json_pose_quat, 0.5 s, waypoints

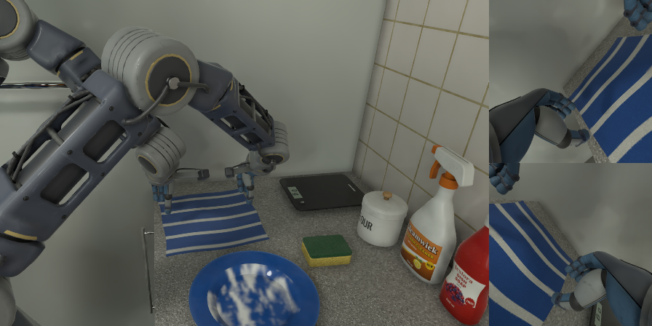R 783 -192 61, 1 1 -100, 66 75 2, 40, tips 12 13 104, 18 66 105, 3 65 105, -10 66 102. L 637 -61 60, 1 2 -100, -66 -75 -2, 40, tips 12 -13 104, 18 -66 105, 3 -66 105, -10 -66 102. Camera 119 -580 537, 77 46 -45, 53 -85 4
{"right": {"position": [0.783, -0.192, 0.061], "rotation": [0.005, 0.354, 0.935, 0.009], "gripper": 0.040, "thumb": [0.012, 0.013, 0.104], "index": [0.018, 0.066, 0.105], "middle": [0.003, 0.065, 0.105], "ring": [-0.010, 0.066, 0.102]}, "left": {"position": [0.637, -0.061, 0.060], "rotation": [0.009, -0.935, 0.354, -0.001], "gripper": 0.040, "thumb": [0.012, -0.013, 0.104], "index": [0.018, -0.066, 0.105], "middle": [0.003, -0.066, 0.105], "ring": [-0.010, -0.066, 0.102]}}

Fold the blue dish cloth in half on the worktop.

{"right": {"position": [0.786, -0.189, 0.057], "rotation": [0.006, 0.352, 0.936, 0.009], "middle": [0.003, 0.066, 0.104]}, "left": {"position": [0.639, -0.062, 0.057], "rotation": [0.008, -0.936, 0.352, -0.001], "thumb": [0.013, -0.013, 0.104], "middle": [0.003, -0.066, 0.104]}}
